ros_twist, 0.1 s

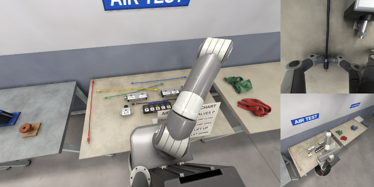R 432 -412 3, 0 0 -100, 100 -1 0, 5, tips 0 -18 158, 30 125 157, 0 11 160, -30 125 157. Base. Camera 9 145 848, 54 -9 -84, -16 -99 0

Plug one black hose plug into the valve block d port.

twist: {linear: {x: 0.000, y: 0.000, z: 0.000}, angular: {x: 0.00, y: 0.00, z: 0.00}}
gripper: {position: 0.000}
thumb: {thumb_x: 0.000, thumb_y: -0.022, thumb_z: -0.002}
index: {index_x: 0.000, index_y: 0.000, index_z: 0.000}
middle: {middle_x: 0.000, middle_y: 0.007, middle_z: -0.012}
ring: {ring_x: 0.000, ring_y: 0.000, ring_z: 0.000}
cmd_vel: {linear: {x: 0.000, y: 0.000}, angular: {z: 0.00}}
